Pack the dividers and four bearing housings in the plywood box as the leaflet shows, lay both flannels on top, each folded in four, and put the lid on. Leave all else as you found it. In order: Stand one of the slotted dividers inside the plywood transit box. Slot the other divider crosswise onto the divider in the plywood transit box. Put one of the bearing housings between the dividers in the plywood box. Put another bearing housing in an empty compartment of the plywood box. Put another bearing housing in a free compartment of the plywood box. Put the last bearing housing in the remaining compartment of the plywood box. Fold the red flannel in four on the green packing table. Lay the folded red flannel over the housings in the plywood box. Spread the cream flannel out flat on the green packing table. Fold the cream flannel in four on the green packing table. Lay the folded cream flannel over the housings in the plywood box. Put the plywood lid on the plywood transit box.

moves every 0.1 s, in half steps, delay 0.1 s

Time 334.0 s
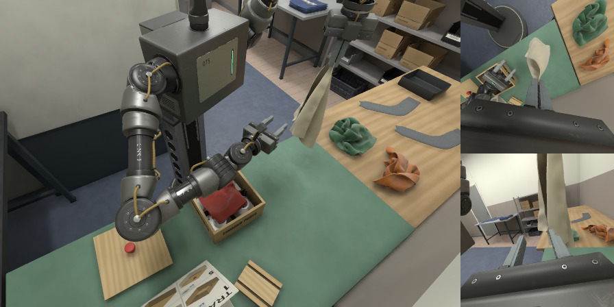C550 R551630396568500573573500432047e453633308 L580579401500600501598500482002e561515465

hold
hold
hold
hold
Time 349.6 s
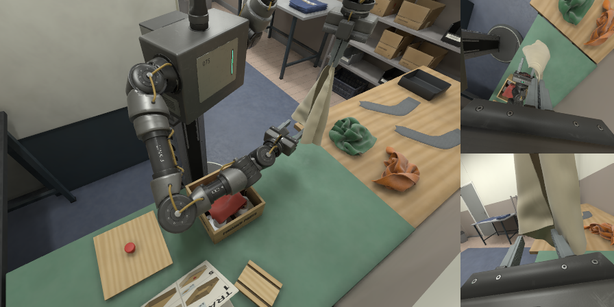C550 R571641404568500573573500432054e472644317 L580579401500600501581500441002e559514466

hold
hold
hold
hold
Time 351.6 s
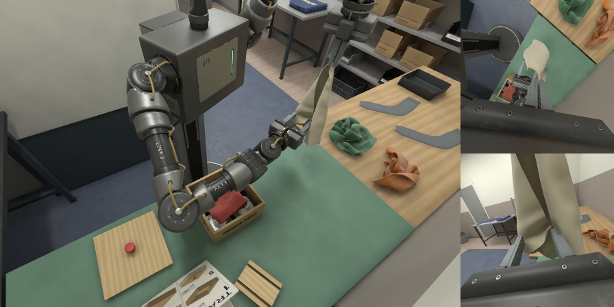C550 R573631402568500573573500432054e475636314 L580579401500600501581500441002e559514466

hold
hold
hold
hold
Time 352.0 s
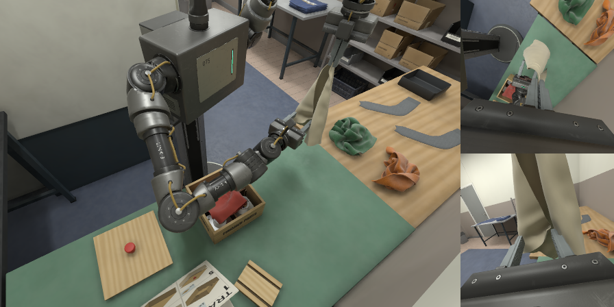C550 R573630402568500573573500432054e475636314 L580579401500600501581500441002e559514466

hold
hold
hold
hold
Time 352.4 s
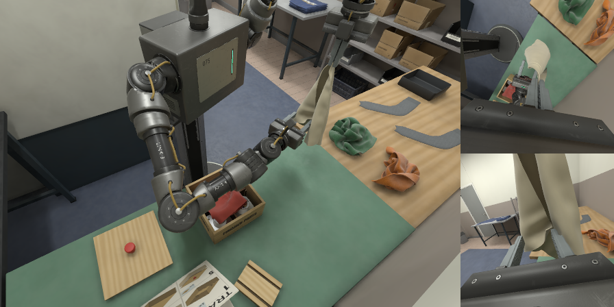C550 R573630402568500573573500432054e475636314 L580579401500600501581500441002e559514466

hold
hold
hold
hold
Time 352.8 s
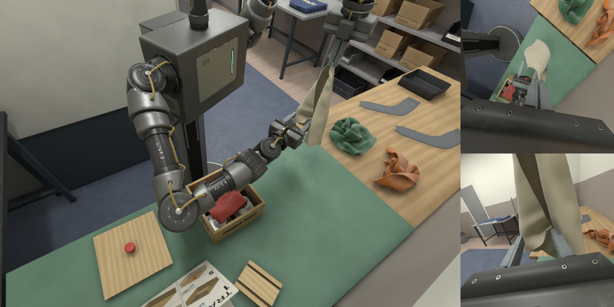C550 R573630402568500573573500432054e475636314 L580579401500600501581500441002e559514466

hold
hold
hold
hold
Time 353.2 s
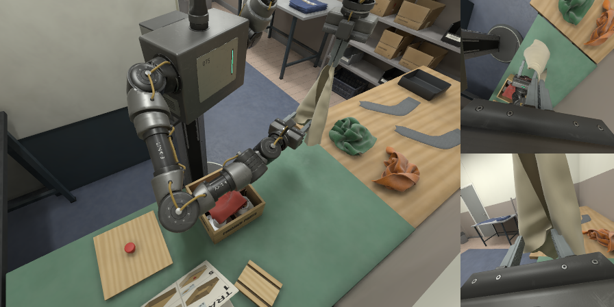C550 R573630402568500573573500432054e475636314 L580579401500600501581500441002e559514466

hold
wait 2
R490506504
R477514510
R466520514
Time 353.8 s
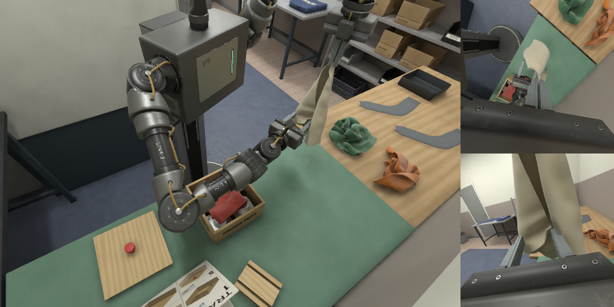C550 R572631402568500573573500432054e474637314 L580579401500600501581500441002e559514466

R462522515500500500486
R461522506
R460522497
R459518479 L500500500500502500500
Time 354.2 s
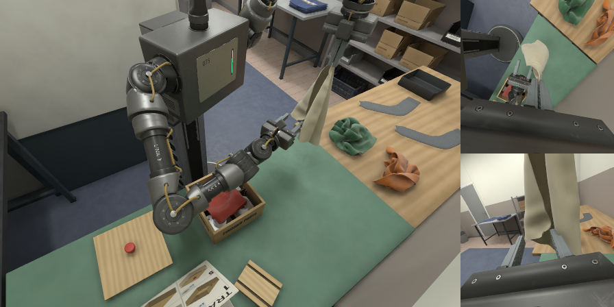C550 R565635404569500573573500431041e468641314 L580579402500600501581500441002e559514466

R459518464 L500500500500504500500
R457516452 L500500500500510500500
R459514453 L498498499500518500500
R464512460 L500498500500530500500e503502499
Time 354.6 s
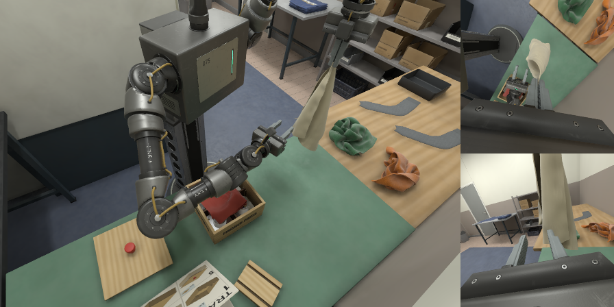C550 R557638397569500573573500431040e456640311 L580579401500600500578500438002e559514466

R473508470 L500500500500540500500
R485504483 L502500501500552500500
L502500501500564500500e499500502
L499500502500574500500
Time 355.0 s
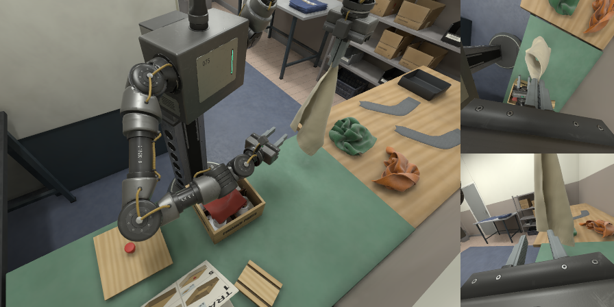C550 R553640392569500573573500431040e451638310 L580579401500600501559501419002e559514466

L499500502500580500500e504502501
L499500502500586500500e504502501
L500498500500590500500
L500500500500590500500e502502501
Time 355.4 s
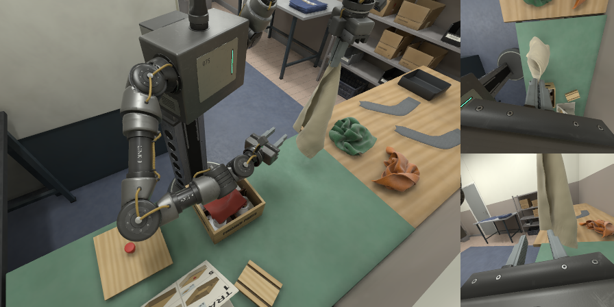C550 R553640392568500573573500432040e451638310 L580579402500600500511500401002e559514466

L500500500500588500500
L498500499500580500500e506502500
L500498500500574500500
L500500500500562500500e504502500
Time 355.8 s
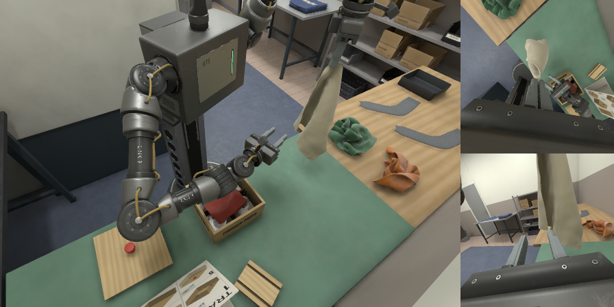C550 R553640392568500573573500432040e451638310 L580579401500600500463500407002e559514467

L500500500500550500500
L500500500500538500500
L500498500500528500500
L499500502500516500500
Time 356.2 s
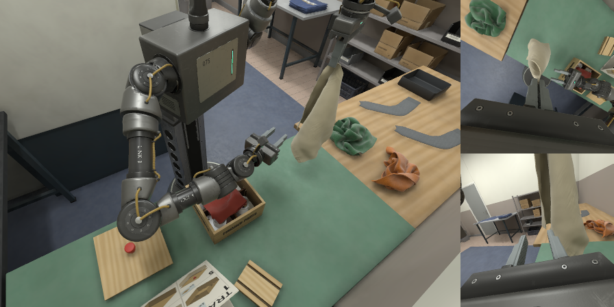C550 R553640392568500573573500432040e451638310 L580579401500600500432500427002e559514467

L499500502500508500500
L499500502500504500500
hold
hold
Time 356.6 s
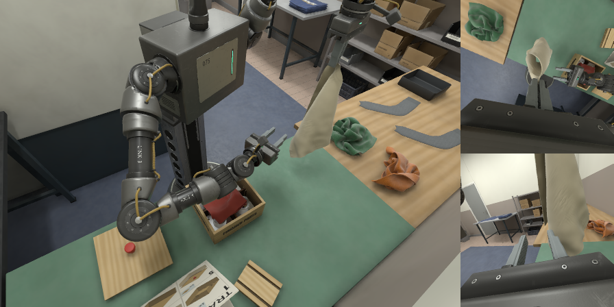C550 R553640392568500573573500432040e451638310 L580579401500600500428500431002e559513467

hold
hold
hold
hold
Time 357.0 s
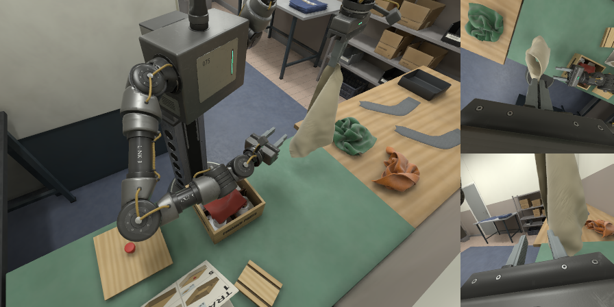C550 R553640392568500573573500432040e451638310 L580579401500600500428500431002e559513467

hold
hold
hold
hold
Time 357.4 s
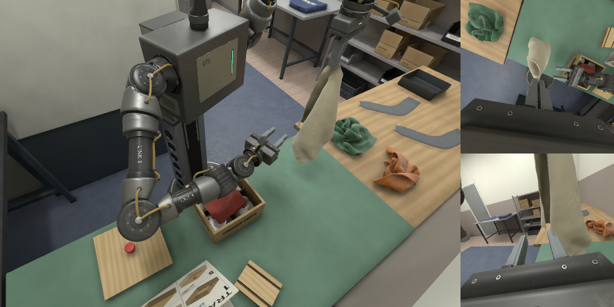C550 R553640392568500573573500432040e451638310 L580579401500600500428500431002e559513467

hold
hold
hold
hold
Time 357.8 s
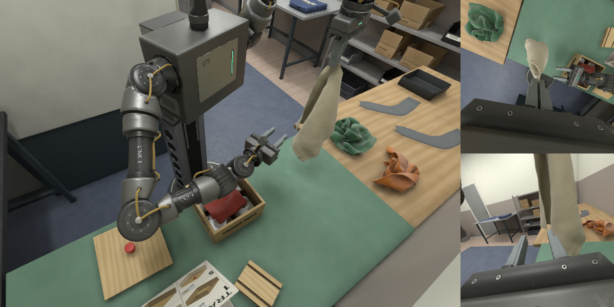C550 R553640392568500573573500432040e451638310 L580579401500600500428500431002e559513467

hold
hold
hold
hold
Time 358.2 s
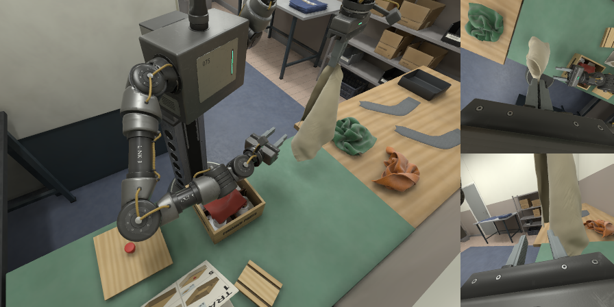C550 R553640392568500573573500432040e451638310 L580579401500600500428500431002e559513467

hold
hold
hold
hold
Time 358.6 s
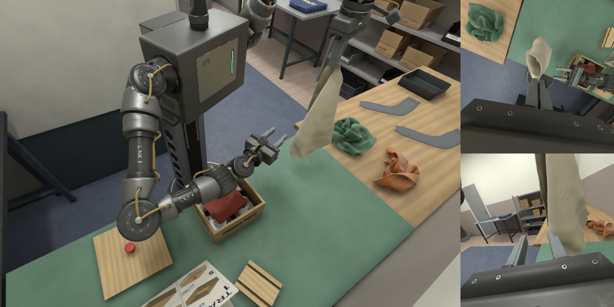C550 R553640392568500573573500432040e451638310 L580579401500600500428500431002e559513467

hold
hold
hold
hold
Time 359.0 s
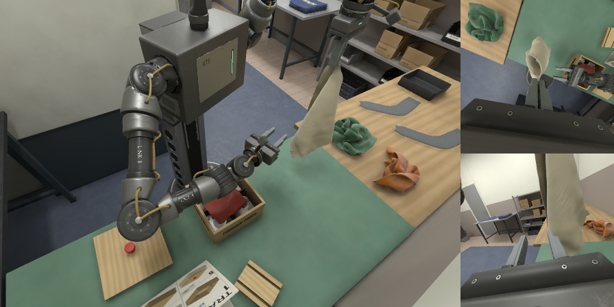C550 R553640392568500573573500432040e451638310 L580579401500600500428500431002e559513467

hold
hold
hold
hold
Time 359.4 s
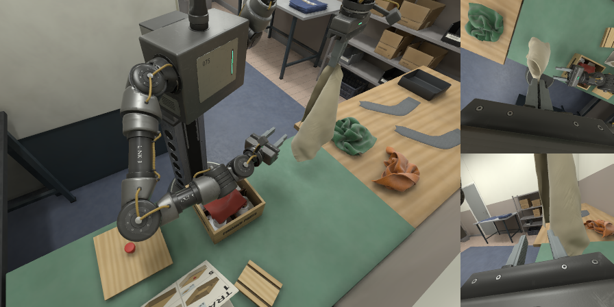C550 R553640392568500573573500432040e451638310 L580579401500600500428500431002e559513467

hold
hold
hold
hold
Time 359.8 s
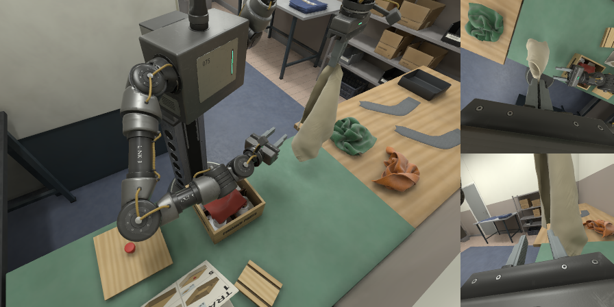C550 R553640392568500573573500432040e451638310 L580579401500600500428500431002e559513467

hold
hold
hold
hold
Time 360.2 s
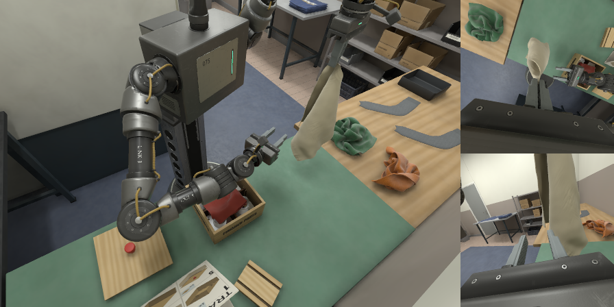C550 R553640392568500573573500432040e451638310 L580579401500600500428500431002e559513467

hold
hold
hold
hold
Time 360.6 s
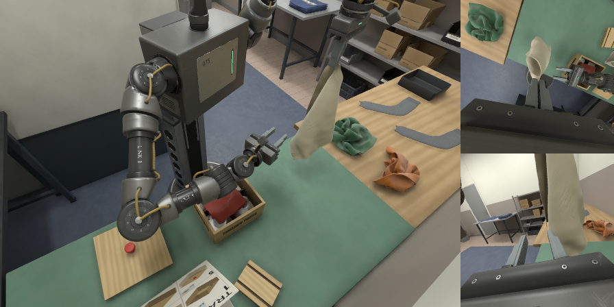C550 R553640392568500573573500432040e451638310 L580579401500600500428500431002e559513467

hold
hold
hold
hold
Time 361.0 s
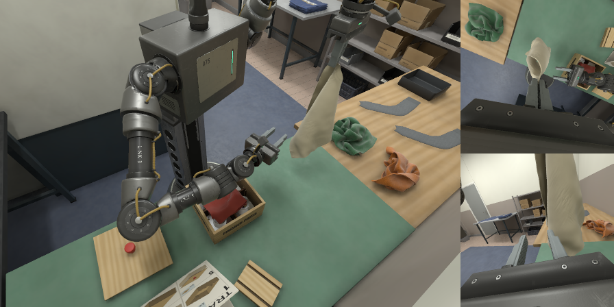C550 R553640392568500573573500432040e451638310 L580579401500600500428500431002e559513467

hold
hold
hold
hold
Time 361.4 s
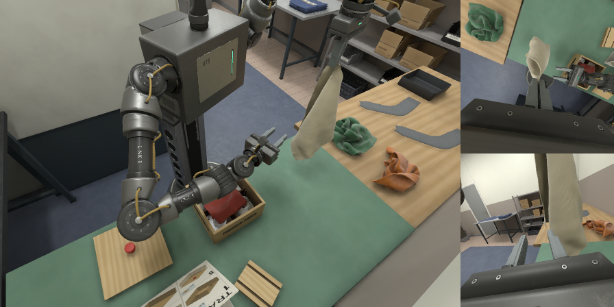C550 R553640392568500573573500432040e451638310 L580579401500600500428500431002e559513467

hold
hold
hold
hold
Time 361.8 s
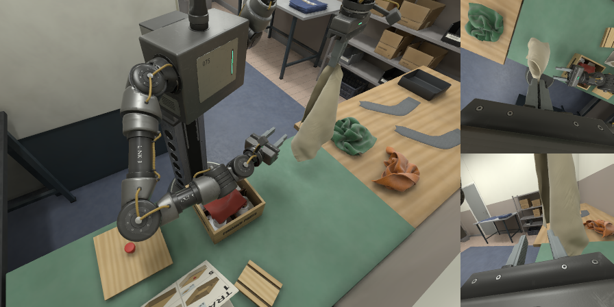C550 R553640392568500573573500432040e451638310 L580579401500600500428500431002e559513467

hold
hold
R513502512500508500495
R527502524500516500500e527522513
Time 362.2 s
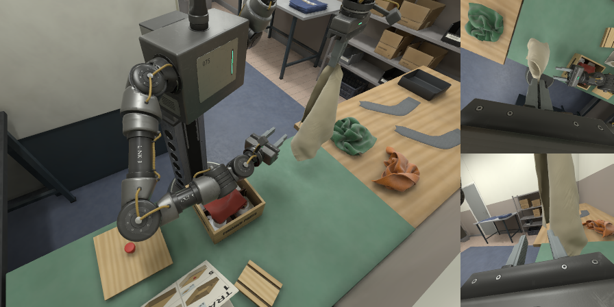C550 R553640392568500573573500432040e451638310 L580579401500600500428500431002e559513467

R549504544500528500500e550546531
R564506554500536500500e569566549
R575506560500540500500e581580567
R574506556500536500500
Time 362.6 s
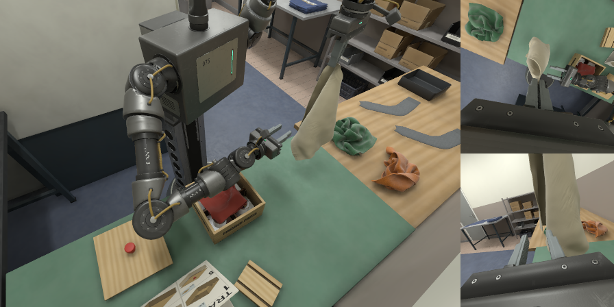C550 R562641400580500559559500420035e463649318 L580579401500600500428500431002e559514467

R569502547500522500500
R562502538
R548500526
R533500520
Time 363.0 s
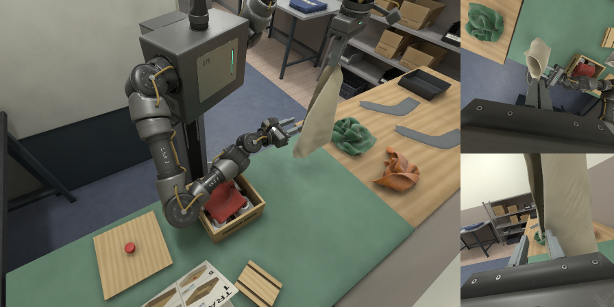C550 R574641408587500549549500413035e473656326 L580579402500600500428500431002e559513467

hold
R507498505
hold
hold
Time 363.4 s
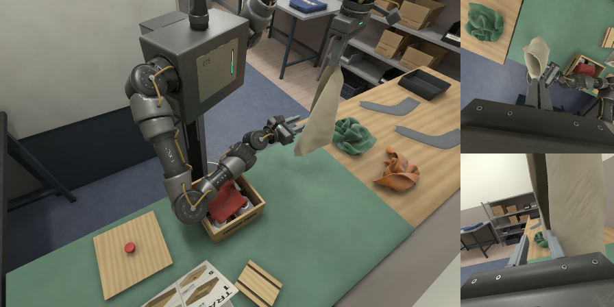C550 R578642411587500549549500413035e477657329 L580579401500600500428500431002e559513467

hold
hold
hold
hold
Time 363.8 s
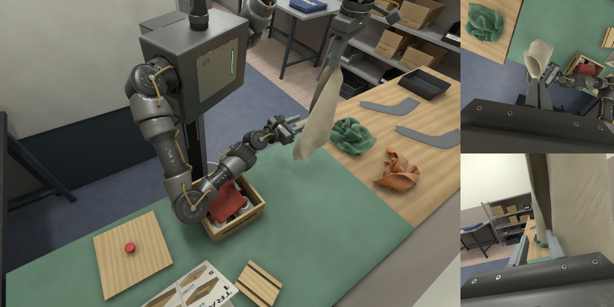C550 R578641411587500549549500413035e478657329 L580579401500600500428500431002e559513467

hold
hold
hold
hold
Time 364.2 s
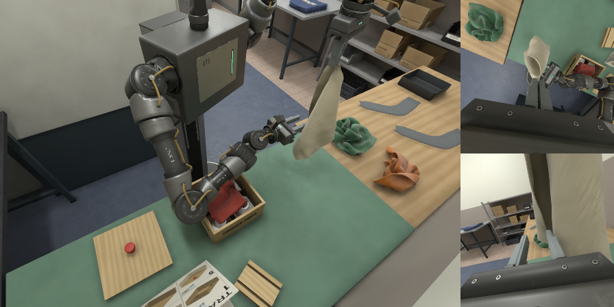C550 R578641411587500549549500413035e478657329 L580579401500600500428500431002e559513467

hold
hold
hold
hold
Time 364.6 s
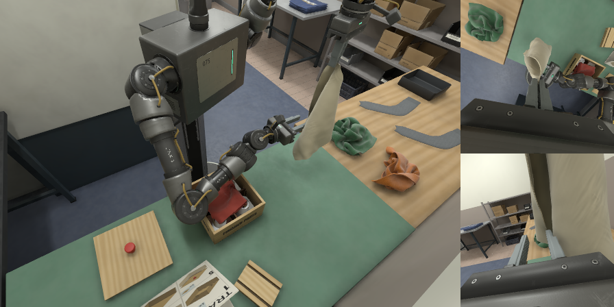C550 R578641411587500549549500413035e478657329 L580579401500600500428500431002e559513467

hold
hold
hold
hold
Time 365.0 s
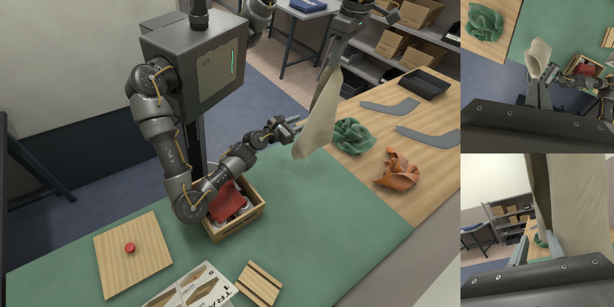C550 R578641411587500549549500413035e478657329 L580579401500600500428500431002e559513467

hold
hold
hold
hold
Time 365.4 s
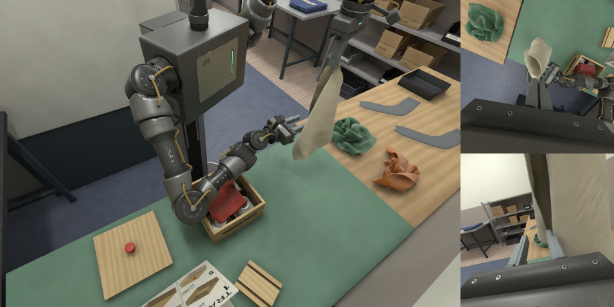C550 R578641411587500549549500413035e478657329 L580579401500600500428500431002e559513467

hold
hold
hold
hold
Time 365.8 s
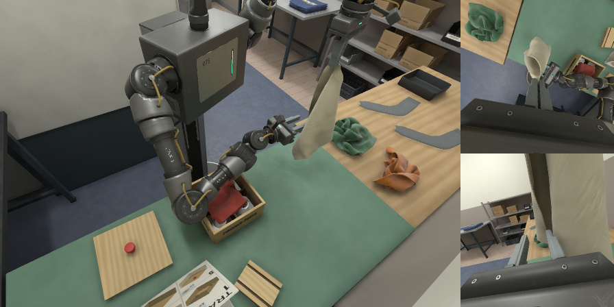C550 R578641411587500549549500413035e478657329 L580579401500600500428500431002e559513467

hold
hold
hold
hold
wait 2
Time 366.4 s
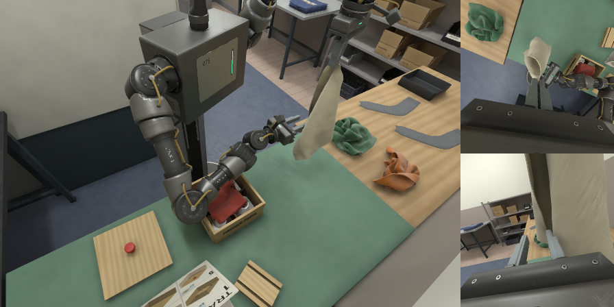C550 R578641411587500549549500413035e478657329 L580579401500600500428500431002e559513467

hold
hold
hold
hold
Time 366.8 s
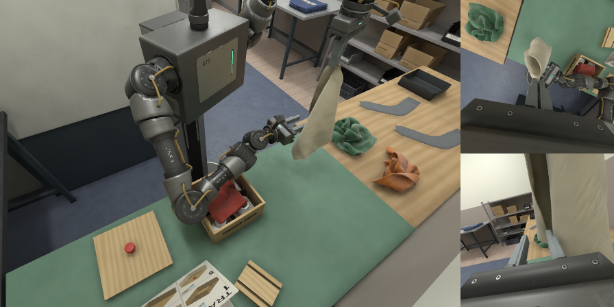C550 R578641411587500549549500413035e478657329 L580579401500600500428500431002e559513467

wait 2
L500500500500496500500
R501500498 L500500500500492500500
L500500500500486500500
R501500496 L500498500500480500500
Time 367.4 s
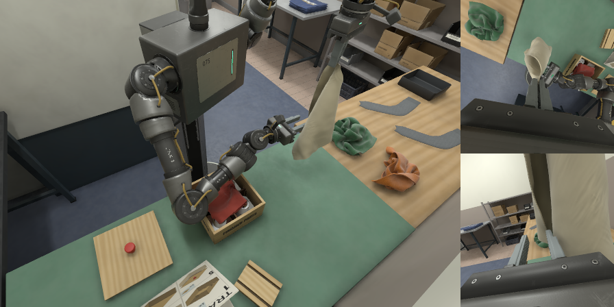C550 R578641410587500549549500413035e477657329 L580579401500600500430500429002e559514467

R502500494 L500498500500474500500
R502500494 L500500500500468500500
R501500496 L500500500500466500500
L500500500500466500500
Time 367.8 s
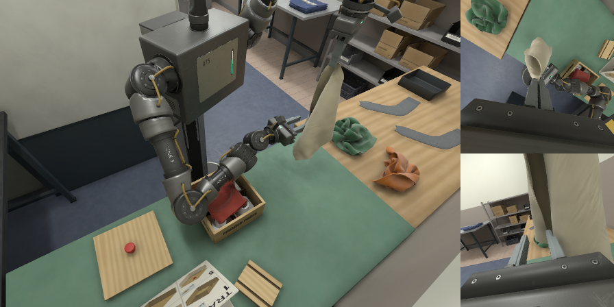C550 R579641410587500549549500413035e477656329 L580579401500600500441500419002e560514466

L500500500500468500500
L500500500500472500500
L500500500500478500500
L500498500500486500500
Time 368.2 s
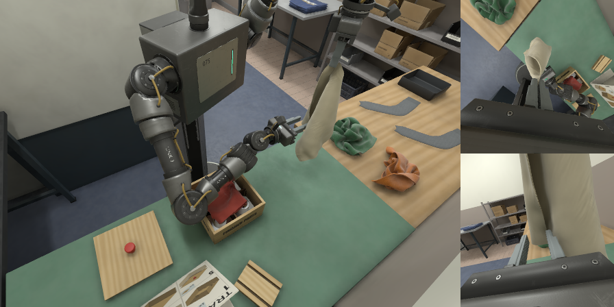C550 R579641409587500549549500413035e477656329 L580579401500600500461500408002e561515465

R500500500 L499500502500492500500
hold
hold
hold
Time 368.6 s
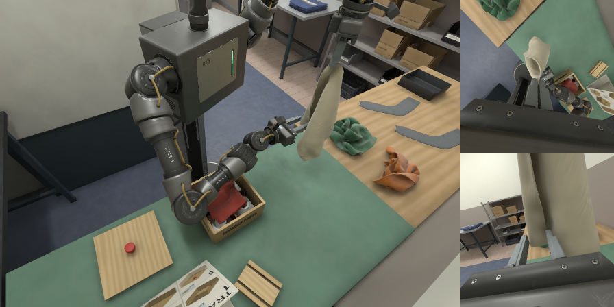C550 R579641409587500549549500413035e477656329 L580579401500600500465500406002e562515466

hold
hold
hold
hold
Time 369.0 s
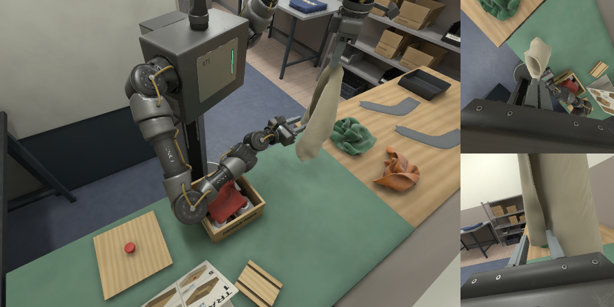C550 R579641409587500549549500413035e477656329 L580579401500600500465500406002e562515466

hold
hold
hold
hold
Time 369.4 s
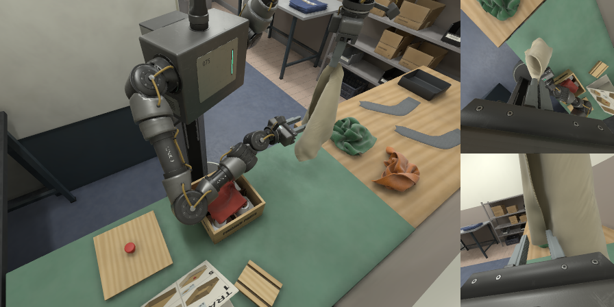C550 R579641409587500549549500413035e477656329 L580579401500600500465500406002e562515466

hold
hold
hold
hold
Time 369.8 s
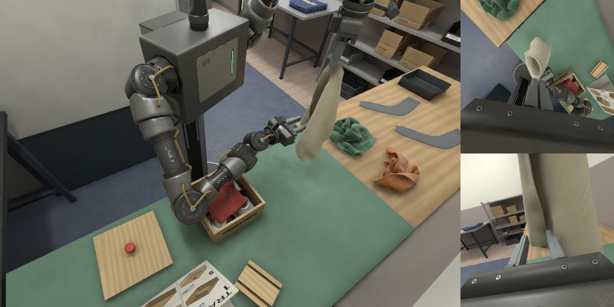C550 R579641409587500549549500413035e477656329 L580579401500600500465500406002e562515466

hold
hold
R500500500500502500500
R503500499500506500500
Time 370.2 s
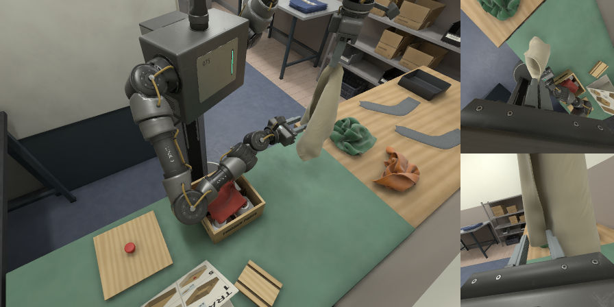C550 R579641409587500549549500413035e477656329 L580579401500600500465500406002e562515466

R503498499500512500500
R507496499500520500500
R510494497500526500500
R500500500500500500500
